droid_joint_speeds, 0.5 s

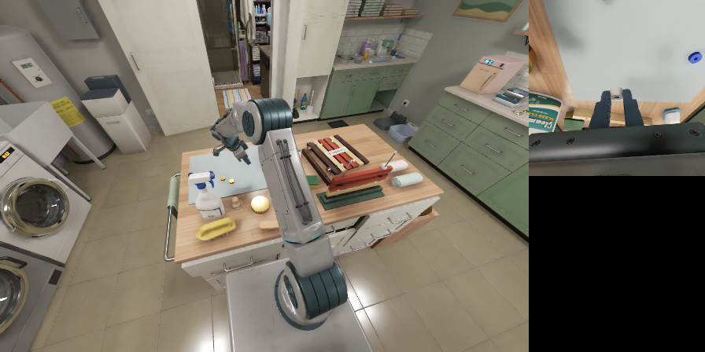R joints -5 45 15 84 -41 62 118, 649 56 122, 7 -41 -91, 98 18 -1, 16. Torso joints 597. Base. Head -14 48. Camera 0 131 726, 65 -16 -74, -24 -97 0

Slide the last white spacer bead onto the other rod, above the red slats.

[0.60, -0.46, 0.32, 0.34, 0.19, -0.18, -0.94, 0.93, -0.002, 0.000, 0.000, 0.000, 0.00, 0.00]
